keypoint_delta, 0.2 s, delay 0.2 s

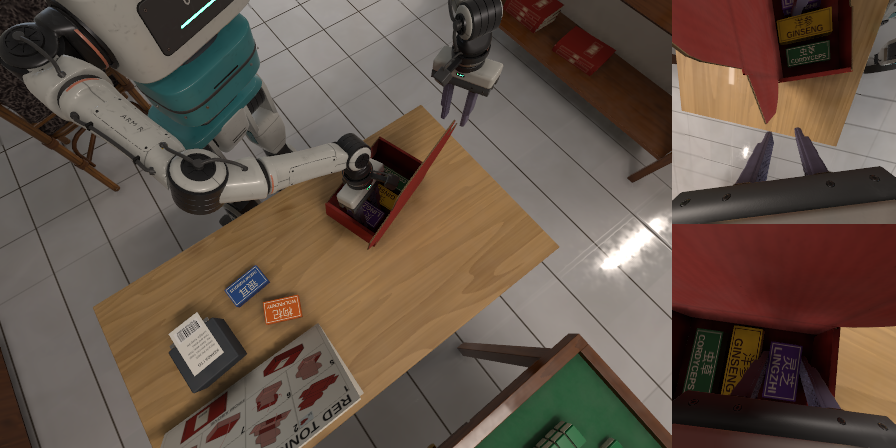R 85 807 309, 22 96 -17, -60 0 -80, 54. L 291 651 513, 18 98 -3, -79 16 59, 40. Base. Camera 1600, -1 94 33, 100 1 0

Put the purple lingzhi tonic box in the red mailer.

R500500499508500513490500489 L500500500500500500500500500
